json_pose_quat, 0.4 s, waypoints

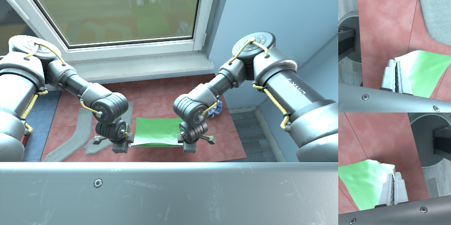R 291 -80 913, 0 0 -100, -100 0 0, 3. L 291 190 914, 0 -1 -100, 100 1 0, 2. Base. Head 0 61. Camera 116 0 1549, 48 0 -88, 0 -100 0
{"right": {"position": [0.291, -0.080, 0.913], "rotation": [0.001, -0.707, 0.707, 0.000], "gripper": 0.003}, "left": {"position": [0.291, 0.190, 0.914], "rotation": [0.003, 0.705, 0.709, -0.001], "gripper": 0.002}, "base": [0.000, 0.000, 0.000], "head": [0.001, 1.071]}

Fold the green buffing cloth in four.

{"right": {"position": [0.272, -0.080, 0.903], "rotation": [0.000, -0.708, 0.707, 0.000], "gripper": 0.000}, "left": {"position": [0.272, 0.190, 0.904], "rotation": [0.002, 0.705, 0.709, 0.000], "gripper": 0.000}, "head": [-0.001, 1.071]}
